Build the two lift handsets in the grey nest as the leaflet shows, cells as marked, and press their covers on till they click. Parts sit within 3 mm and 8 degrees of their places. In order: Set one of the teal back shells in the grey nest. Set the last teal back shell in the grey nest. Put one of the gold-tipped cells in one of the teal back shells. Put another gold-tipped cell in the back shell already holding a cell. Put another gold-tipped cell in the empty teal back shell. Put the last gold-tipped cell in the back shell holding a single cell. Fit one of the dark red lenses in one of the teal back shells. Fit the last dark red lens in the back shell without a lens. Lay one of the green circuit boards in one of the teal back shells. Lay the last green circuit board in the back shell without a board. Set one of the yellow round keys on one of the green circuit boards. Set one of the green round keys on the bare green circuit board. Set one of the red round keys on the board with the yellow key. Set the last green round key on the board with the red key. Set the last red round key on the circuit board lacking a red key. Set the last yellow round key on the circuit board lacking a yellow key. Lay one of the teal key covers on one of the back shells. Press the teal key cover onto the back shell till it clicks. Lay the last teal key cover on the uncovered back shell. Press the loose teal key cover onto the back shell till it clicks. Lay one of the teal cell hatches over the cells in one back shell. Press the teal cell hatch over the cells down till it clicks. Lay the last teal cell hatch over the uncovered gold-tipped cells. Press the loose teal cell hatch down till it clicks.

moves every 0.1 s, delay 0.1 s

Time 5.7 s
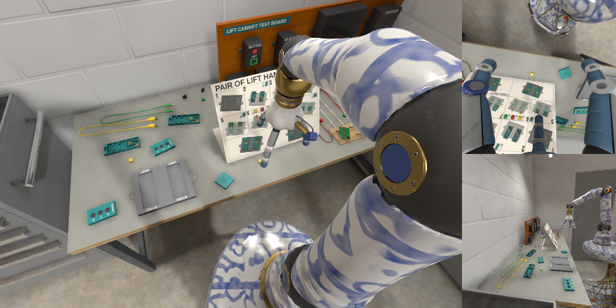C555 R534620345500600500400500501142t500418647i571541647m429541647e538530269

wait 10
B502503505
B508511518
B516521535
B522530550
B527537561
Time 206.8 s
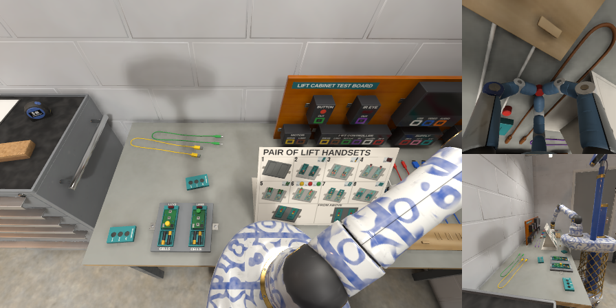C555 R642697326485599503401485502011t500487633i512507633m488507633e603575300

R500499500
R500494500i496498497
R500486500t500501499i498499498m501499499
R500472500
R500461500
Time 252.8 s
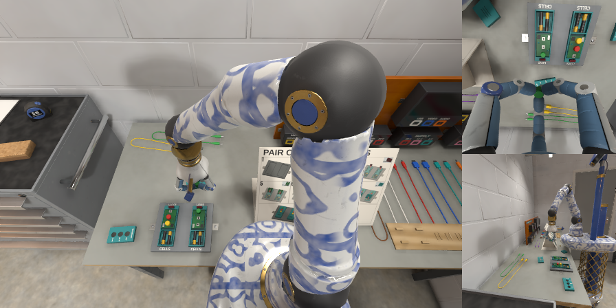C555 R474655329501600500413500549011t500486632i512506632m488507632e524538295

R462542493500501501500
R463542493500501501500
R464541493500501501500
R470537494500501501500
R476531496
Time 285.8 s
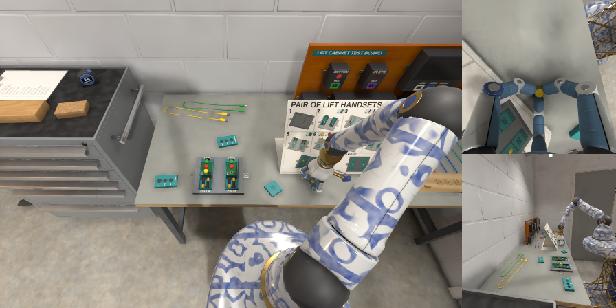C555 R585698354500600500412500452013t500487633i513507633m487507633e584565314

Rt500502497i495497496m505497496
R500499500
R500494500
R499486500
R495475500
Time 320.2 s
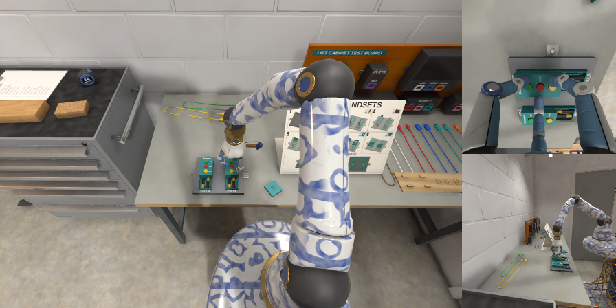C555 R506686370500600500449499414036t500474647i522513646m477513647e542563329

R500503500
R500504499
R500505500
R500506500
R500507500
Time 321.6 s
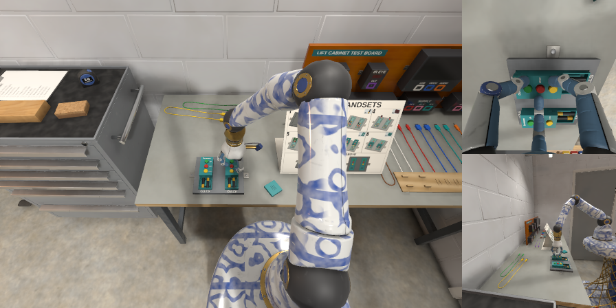C555 R506687370500600500449500414037t500473646i523513646m477513646e542564330

R503488498500500500500t500496500i505503501m498502500
R514488492500504500500t500494500i506504500m494504500
R527491486500508500500t500489500i510506499m490506500
R538495480500512500500t500489500i509506499m490506500
R543498477499515500500
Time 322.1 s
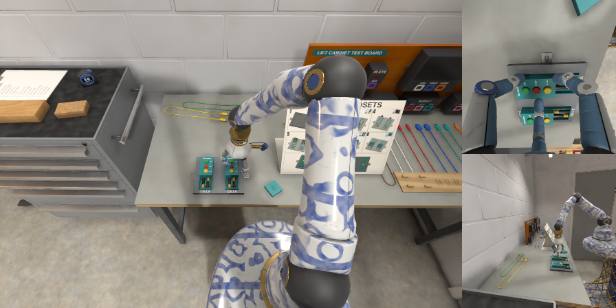C555 R512682367500600500444500417056t500463647i531518647m469518647e545558325

R545500476499518500500
R546500476499519500500
R545501476500517499500i501500500
R542504478500515499500
R532510483499510500500
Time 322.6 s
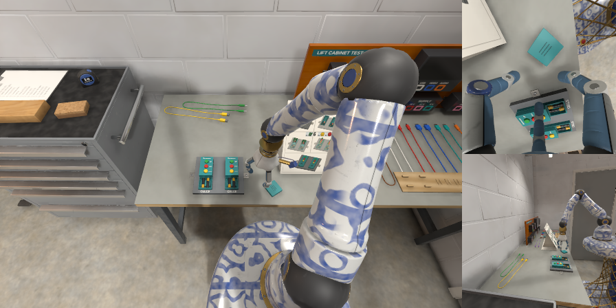C555 R535682354500600500422500438071t500456647i537522647m462522647e554550315

R522515489499506500500
R511516494
R503512498
R500506500
hold
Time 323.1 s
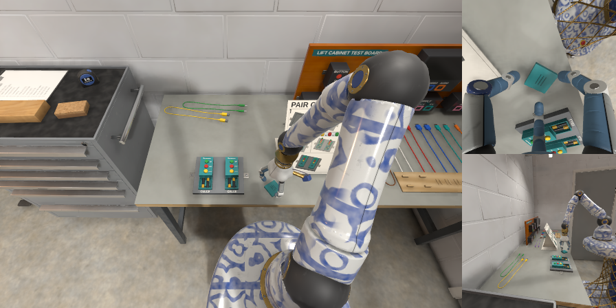C555 R545689348500600500415500447071t500456647i538522647m462522647e558552316

R500500500
hold
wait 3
R499503499
R499506498
R499510498
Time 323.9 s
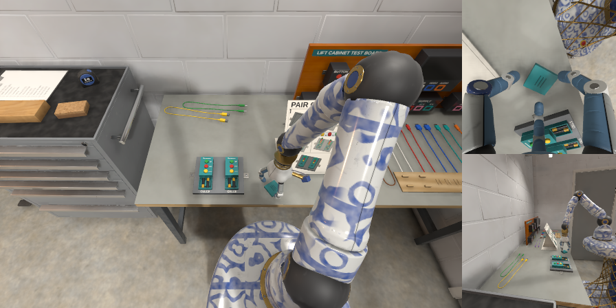C555 R545690348500600500416500446071t500456647i538522647m462522647e557553317

R499512498
R500510499
R500507500t500503500i497498500m503498500
Rt500509500i493496500m508496500
R500501500t500512500i489494500m511494500
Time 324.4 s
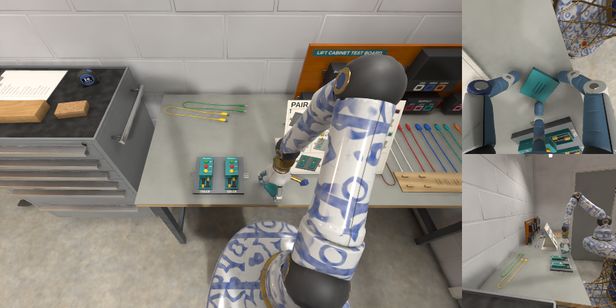C555 R545695347500600500416500446068t500458647i536521647m464521647e555556321

Rt500502499i497498499m503498499
Rt500503499i494497498m506497498
Rt500505498i490495497m510495497
R500499500t500507498i488495497m512494497
R500494500m511495497
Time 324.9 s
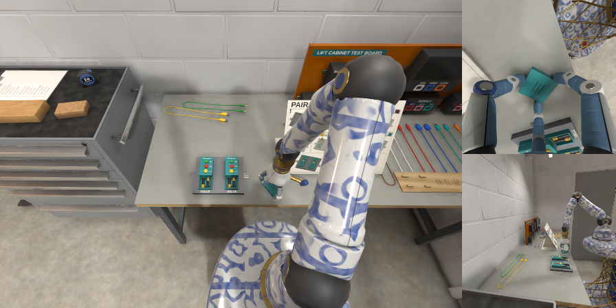C555 R545695347500600500416500446054t500466646i532517646m468517647e555556321

R500487500
R497477500500502500500
R490470501500506500500m512496497
R475474501500517500500
R461484502500528500500
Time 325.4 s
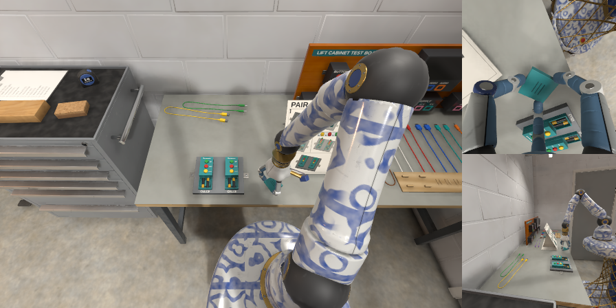C555 R542685348500600500412500453054t500467646i532517646m468517646e555550315

R456493502499535500500
R459498502499538500500
R463500502500538500500
R464500502500538500500
R465500501500539500500
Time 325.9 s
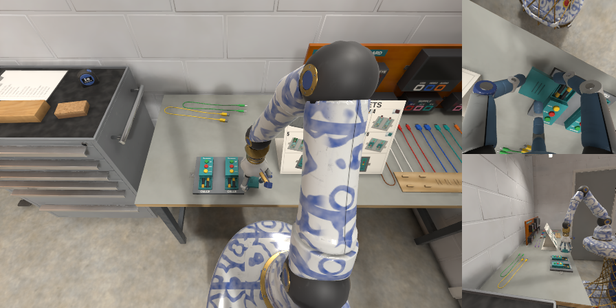C555 R520682349501600500401501516054t500467646i532517646m468517646e538547314

R467500502500539500500
R467500502500538500500
R466500502501539500500
R465500502501539500500
R464500502501538500500
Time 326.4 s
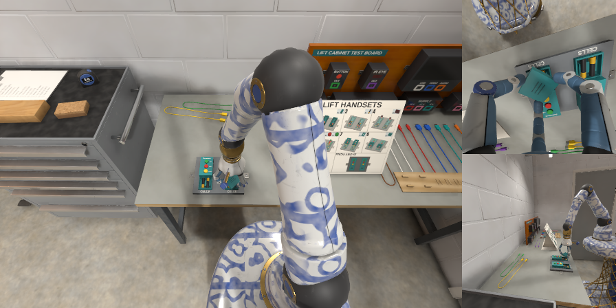C555 R502682350501600501437500577054t500467646i532517646m468517646e520549312

R461501502501538500500
R460501502501536500500
R463502502501529501500
R469505501500521501500t500504499i488497497
R482507501500512500500
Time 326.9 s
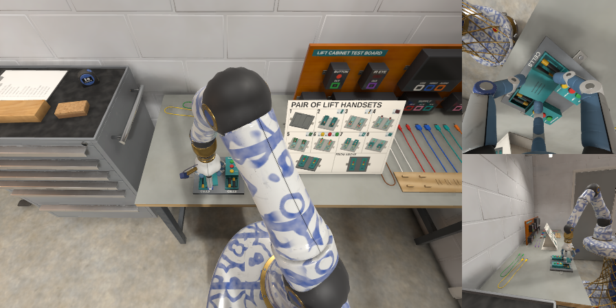C555 R482682352501600501493499600054t500467646i532517646m468517646e504553309

R492508501500505500500
R498506500
hold
hold
R501499500
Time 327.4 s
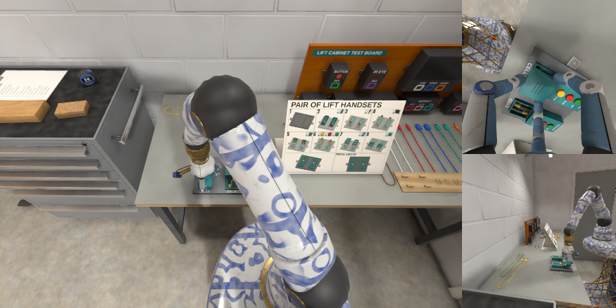C555 R478685352502600501501499600054t500467646i532517646m468517646e499557309

hold
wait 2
R499500501m512496496
R498500503501500501500
R498501503501499502500
R499502502m512497497
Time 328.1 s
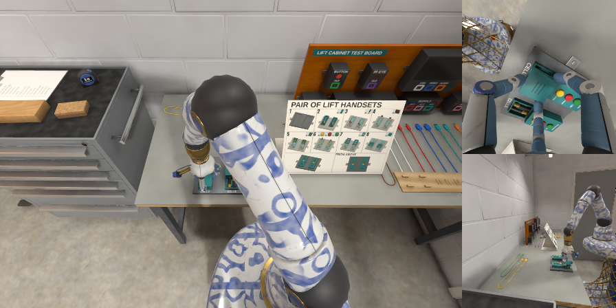C555 R478685353501600502501498600054t500467646i532517646m468517646e499557310

R500503501
R500504500
R500504500
R500503500
R500503501
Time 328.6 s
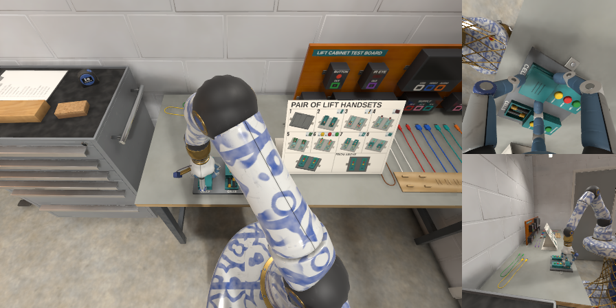C555 R477687353500600502500498600054t500467646i532517646m469517646e499558311

R500503501
R500503500
R500502500
R501502500i487497497
hold
